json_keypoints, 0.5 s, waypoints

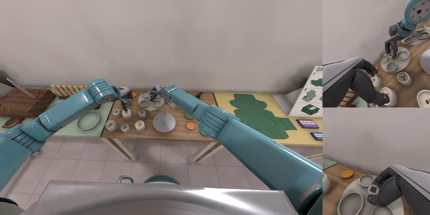R 639 90 819, 0 56 -83, 100 0 0, 27, tips 15 25 124, 21 67 125, 4 67 125. L 499 198 913, 0 0 -100, -100 5 0, 66, tips 15 -6 125, 21 -88 125, 4 -87 125. Base. Head 2 53. Camera 136 3 1371, 60 2 -80, 4 -100 0
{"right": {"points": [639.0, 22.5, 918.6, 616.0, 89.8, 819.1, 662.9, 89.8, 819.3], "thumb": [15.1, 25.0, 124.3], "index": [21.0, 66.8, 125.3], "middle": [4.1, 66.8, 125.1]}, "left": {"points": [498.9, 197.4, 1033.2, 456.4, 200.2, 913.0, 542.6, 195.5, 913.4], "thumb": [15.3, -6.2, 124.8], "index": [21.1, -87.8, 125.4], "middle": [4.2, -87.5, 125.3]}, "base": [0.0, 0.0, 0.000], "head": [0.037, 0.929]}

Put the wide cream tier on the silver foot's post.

{"right": {"points": [639.8, 22.8, 959.3, 626.1, 90.1, 859.9, 654.6, 90.1, 860.1], "thumb": [20.1, 66.0, 105.3], "index": [20.0, 37.8, 113.3], "middle": [4.1, 52.8, 119.1]}, "left": {"points": [497.3, 222.1, 1006.6, 454.5, 226.7, 886.4, 541.2, 218.4, 886.8], "thumb": [15.5, -5.8, 124.8], "index": [21.1, -88.2, 125.3], "middle": [4.2, -87.7, 125.3]}}
